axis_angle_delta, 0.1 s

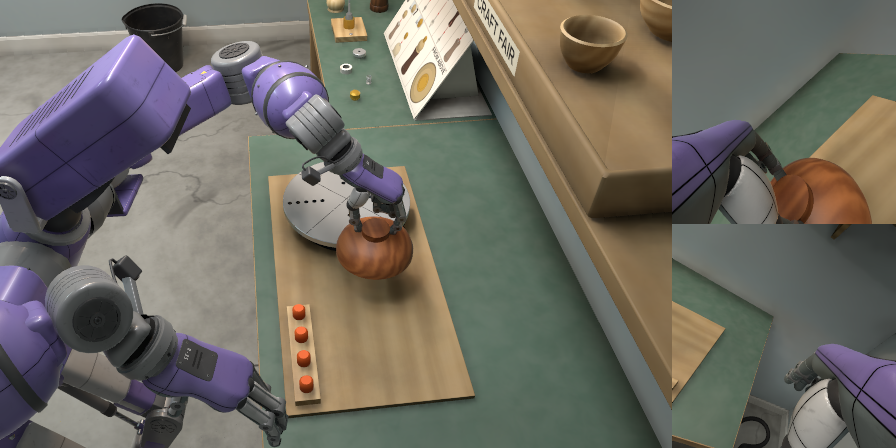R 406 -265 262, 0 0 -100, 100 0 0, 96, tips 15 -12 123, 21 106 124, 4 106 125, -13 107 122. L 563 174 144, 0 0 -100, -100 1 0, 28, tips 15 -16 124, 15 -73 125, 6 -44 64, -10 -41 57. Base. Camera 564 -655 949, -6 72 -70, 100 9 0

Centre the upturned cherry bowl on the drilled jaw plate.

right position: 0.0 0.0 0.0; rotation: -0.93 -0.32 -0.16 0.1
left position: -1.9 4.9 0.6; rotation: 0.33 0.94 0.02 0.2; gripper: 1.3; thumb: 0.1 -1.8 -0.3; index: 0.2 1.7 -0.4; middle: 0.0 0.0 -0.1; ring: 0.0 -0.1 -0.1
base: 0.0 0.0 0.0
